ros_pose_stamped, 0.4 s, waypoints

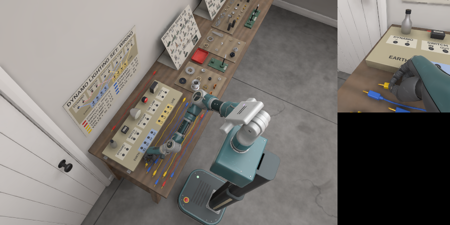R 450 128 -7, 2 58 -82, 100 -1 2, 0, tips 16 48 122, 16 60 124, 6 44 69, -10 40 61, -21 39 55. Base. Camera 161 444 1482, 21 -41 -89, -87 -49 2
pose: {position: {x: 0.4504, y: 0.1277, z: -0.0074}, orientation: {x: -0.674, y: -0.673, z: -0.220, w: 0.208}}
gripper: {position: 0.0000}
thumb: {thumb_x: 0.0156, thumb_y: 0.0478, thumb_z: 0.1218}
index: {index_x: 0.0164, index_y: 0.0595, index_z: 0.1236}
middle: {middle_x: 0.0063, middle_y: 0.0437, middle_z: 0.0690}
ring: {ring_x: -0.0095, ring_y: 0.0400, ring_z: 0.0610}
little: {little_x: -0.0209, little_y: 0.0392, little_z: 0.0550}
base: {forward: 0.0000, left: 0.0000, turn_left: 0.000}

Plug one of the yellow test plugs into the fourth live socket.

pose: {position: {x: 0.4491, y: 0.1247, z: 0.0058}, orientation: {x: -0.695, y: -0.651, z: -0.227, w: 0.202}}
gripper: {position: 0.0043}
thumb: {thumb_x: 0.0156, thumb_y: 0.0305, thumb_z: 0.1239}
index: {index_x: 0.0154, index_y: 0.0643, index_z: 0.1250}
middle: {middle_x: 0.0064, middle_y: 0.0422, middle_z: 0.0719}
ring: {ring_x: -0.0100, ring_y: 0.0405, ring_z: 0.0634}
little: {little_x: -0.0210, little_y: 0.0393, little_z: 0.0569}
base: {forward: -0.0001, left: -0.0001, turn_left: 0.000}
